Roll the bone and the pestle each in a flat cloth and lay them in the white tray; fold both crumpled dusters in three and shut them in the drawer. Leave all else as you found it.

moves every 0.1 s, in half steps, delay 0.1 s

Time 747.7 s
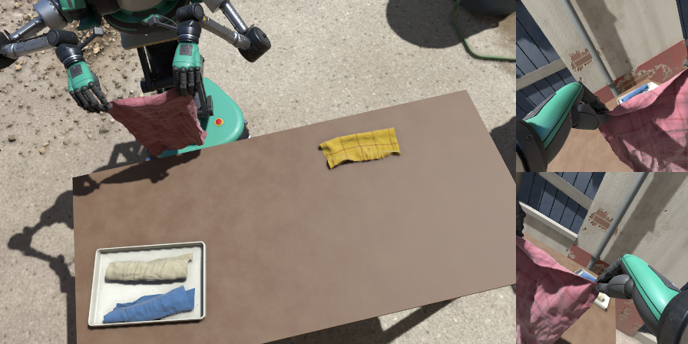C565 R369749422534583457526448419000t515542626i522553626m504547626r487547622l472549609e269753483 L424748432485584447492552585000t515462626i520448626m504449626r487454622l473451609e474788507

hold
hold
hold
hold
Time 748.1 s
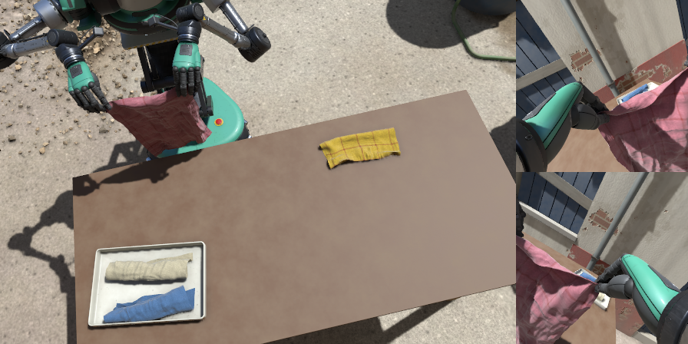C565 R369749422534583457526448419000t515542626i522553626m504547626r487547622l472549609e268753483 L424748432485584447492552585000t515462626i520448626m504449626r487454622l473451609e474788507

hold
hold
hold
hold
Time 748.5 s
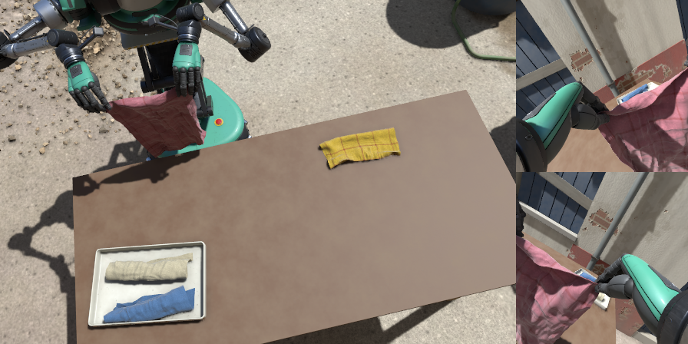C565 R369749422534583457526448419000t515542626i522553626m504547626r487547622l472549609e268753483 L424748432485584447492552585000t515462626i520448626m504449626r487454622l473451609e474788507

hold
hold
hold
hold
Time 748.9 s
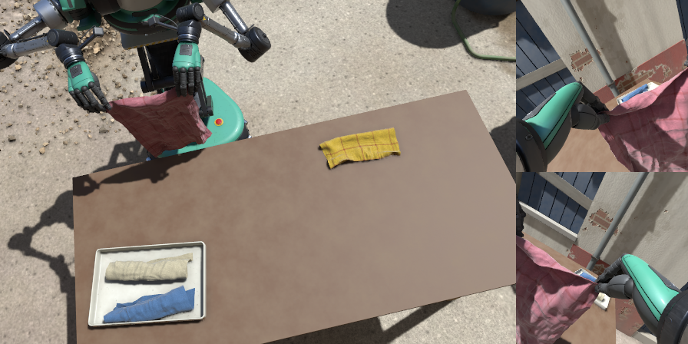C565 R369749422534583457526448419000t515542626i522553626m504547626r487547622l472549609e268753483 L424748432485584447492552585000t515462626i520448626m504449626r487454622l473451609e474788507

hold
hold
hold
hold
